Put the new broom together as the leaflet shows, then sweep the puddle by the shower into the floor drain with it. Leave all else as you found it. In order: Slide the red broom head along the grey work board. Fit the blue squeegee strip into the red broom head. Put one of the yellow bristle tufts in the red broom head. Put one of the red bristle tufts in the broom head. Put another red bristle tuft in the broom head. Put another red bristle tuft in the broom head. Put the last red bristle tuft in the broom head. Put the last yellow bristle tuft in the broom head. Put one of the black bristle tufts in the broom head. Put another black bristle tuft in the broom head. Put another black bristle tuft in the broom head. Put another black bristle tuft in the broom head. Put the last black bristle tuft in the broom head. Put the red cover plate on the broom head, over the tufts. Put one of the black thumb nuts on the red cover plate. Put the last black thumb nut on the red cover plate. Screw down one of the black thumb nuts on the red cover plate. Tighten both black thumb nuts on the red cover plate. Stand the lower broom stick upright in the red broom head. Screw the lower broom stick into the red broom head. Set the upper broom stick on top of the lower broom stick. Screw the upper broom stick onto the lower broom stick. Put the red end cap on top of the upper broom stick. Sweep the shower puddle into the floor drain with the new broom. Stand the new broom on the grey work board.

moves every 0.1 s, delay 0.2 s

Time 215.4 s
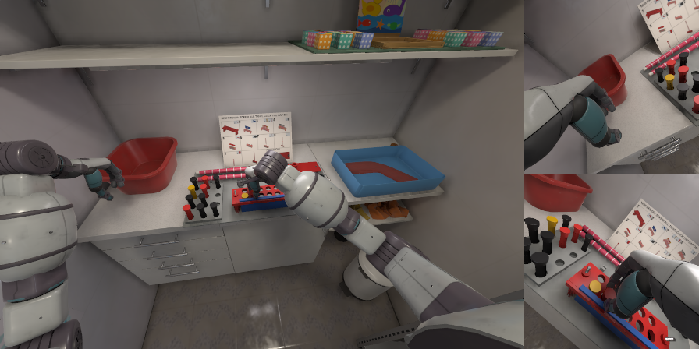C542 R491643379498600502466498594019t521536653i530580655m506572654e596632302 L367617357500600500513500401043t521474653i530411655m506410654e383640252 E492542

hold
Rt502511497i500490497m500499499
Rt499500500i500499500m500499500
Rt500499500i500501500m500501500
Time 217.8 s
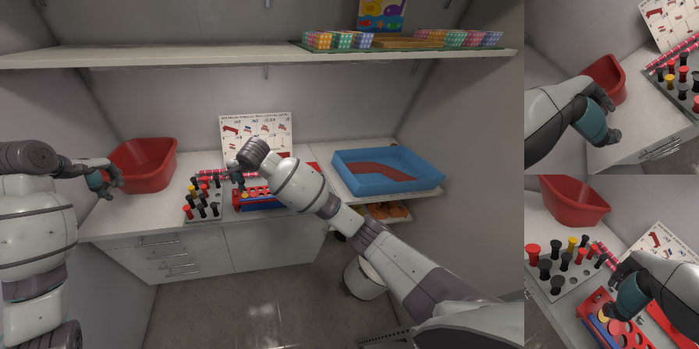C542 R469636383499600500445499583040t521528653i530589654m506588654e580626315 L367617357500600500513500401043t521474653i530411655m506410654e383640251 E492542

R448500511500484500500
R447502511500486501500
R448505511500490501500
R454507509500494501500
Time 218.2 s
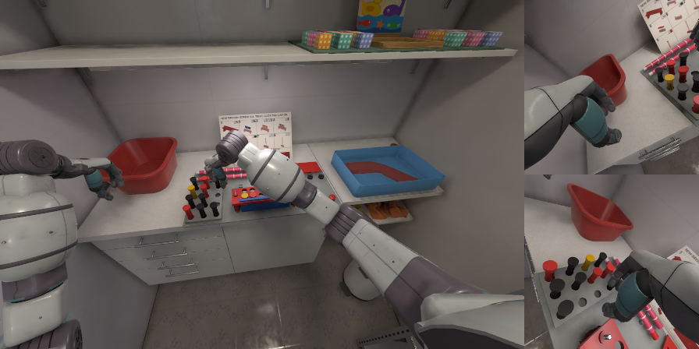C542 R448636387500600500428500569040t521528653i530588654m506588654e563621323 L367617357500600500513500401043t521474653i530411655m506410654e383640251 E492542

R463507507
R476505505501499501500
hold
hold
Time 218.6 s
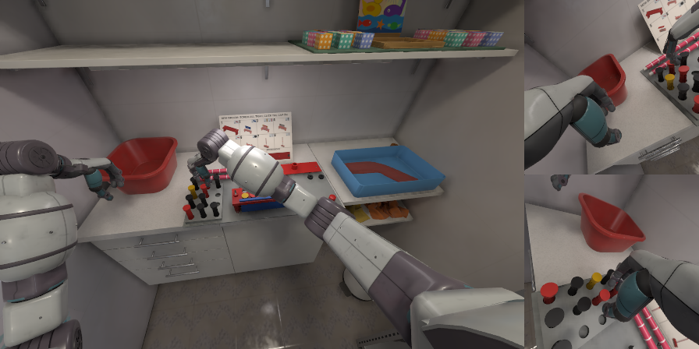C542 R433638390500600499424501565040t521528653i530589654m506588654e552619325 L367617357500600500513500401043t521474653i530411655m506410654e383640251 E492542

hold
R500500500
hold
hold
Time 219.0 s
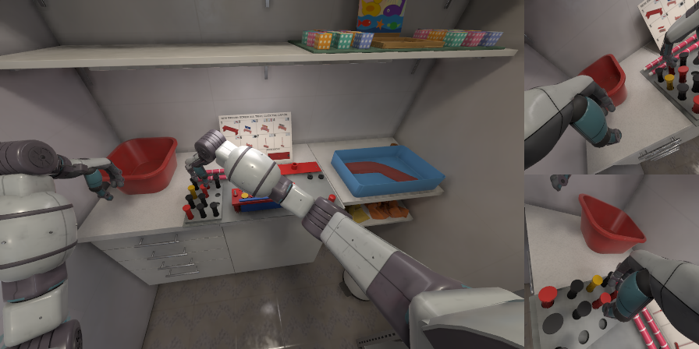C542 R432639391500600500424500565040t521528653i530588654m506588654e549619325 L367617357500600500513500401043t521474653i530411655m506410654e382640251 E492542

hold
R499500500
hold
hold
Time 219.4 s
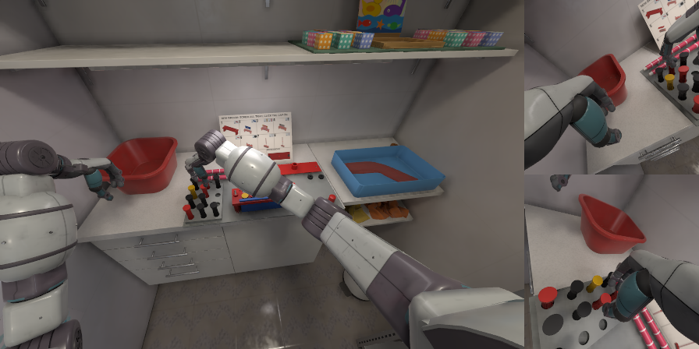C542 R432639391500600500424500565040t521528653i530588654m506588654e550619325 L367617357500600500513500401043t521474653i530411655m506410654e383640251 E492542

hold
R501509501e503500500
R502518501500500499500
R502523501
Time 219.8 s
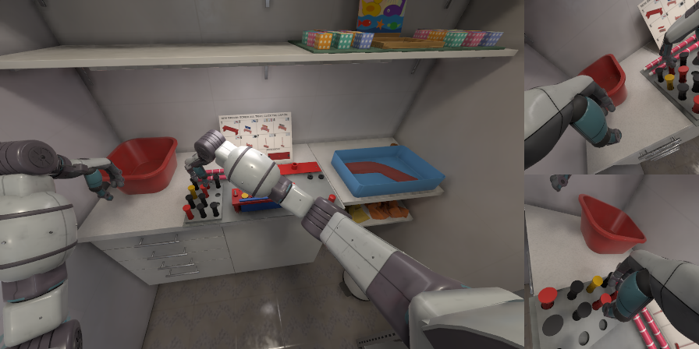C542 R431639391499600500424500565040t521528653i530588654m506588654e549619325 L367617357500600500513500401043t521474653i530411655m506410654e383640251 E492542

R501520501
R500512500
hold
hold
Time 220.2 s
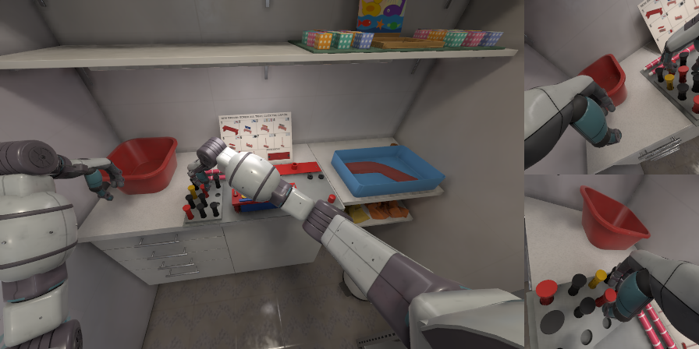C542 R432648391500600500424500565040t521528653i530588654m506588654e550621323 L367617357500600500513500401043t521474653i530411655m506410654e383640251 E492542

hold
hold
hold
hold
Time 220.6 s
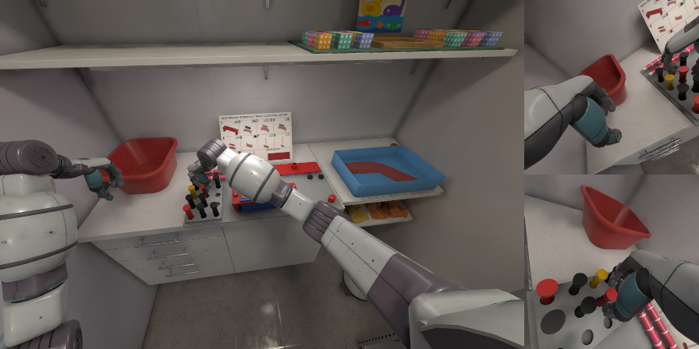C542 R432647391500600500424500565040t521528653i530588654m506588654e550621323 L367617357500600500513500401043t521474653i530411655m506410654e383640252 E492542

R501500501
hold
hold
hold
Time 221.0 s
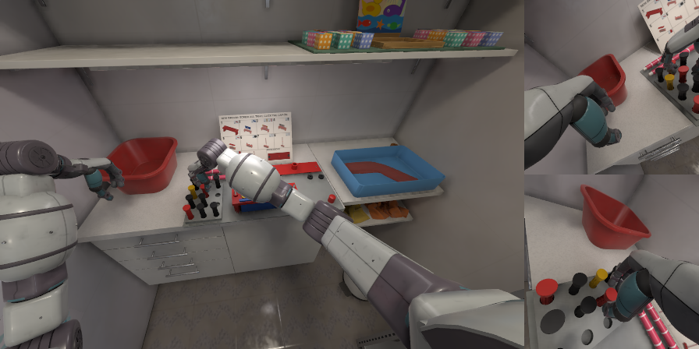C542 R432648391500600500424500565040t521528653i530588654m506588654e550621323 L367617357500600500513500401043t521474653i530411655m506410654e383640251 E492542

Ri500499500m500499500
Rt500504500i500496500m500496500
Ri500496500
Ri500496500m500496500
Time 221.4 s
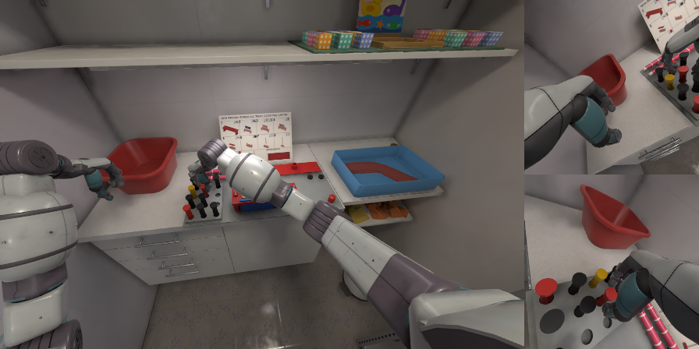C542 R432648391500600500424500565038t521529653i530587654m506587654e550621323 L367617357500600500513500401043t521474653i530411655m506410654e383640251 E492542

Rt500503500i500496500m500496500
Rt500503500i500496500m500496500
Rt500503500i500495500m500496500
Rt500503500i500495500m500496500
